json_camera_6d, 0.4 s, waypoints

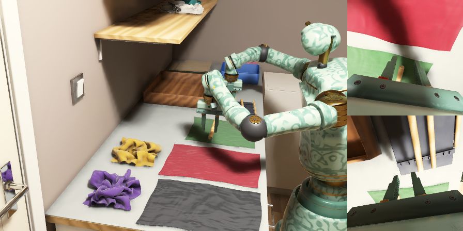R 275 -64 1877, -4 92 39, 99 9 -11, 29. L 151 55 1566, -3 92 39, -97 -11 20, 40. Base. Camera 740, 3 -92 -39
{"right": {"position": [0.275, -0.064, 1.877], "rotation": [0.140, -0.384, 0.913, 0.989, 0.094, -0.112], "gripper": 0.029}, "left": {"position": [0.151, 0.055, 1.566], "rotation": [-0.230, 0.376, -0.898, -0.973, -0.113, 0.202], "gripper": 0.040}, "base": [0.000, 0.000, 0.000]}

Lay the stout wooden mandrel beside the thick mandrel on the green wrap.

{"right": {"position": [0.321, -0.086, 1.950], "rotation": [0.122, -0.393, 0.912, 0.992, 0.086, -0.095], "gripper": 0.029}, "left": {"position": [0.151, 0.054, 1.566], "rotation": [-0.230, 0.376, -0.898, -0.973, -0.113, 0.202], "gripper": 0.040}, "base": [0.000, 0.000, 0.000]}
